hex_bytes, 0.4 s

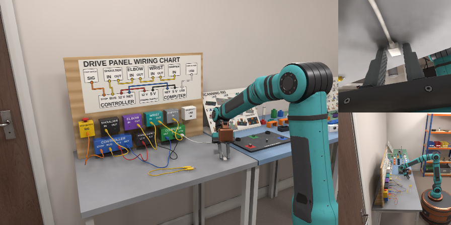R 259 502 1049, -4 81 -59, 100 0 -6, 26. Camera 517, -1 24 97, 100 4 0

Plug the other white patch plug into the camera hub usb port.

7FF8078047E77FA811FFF
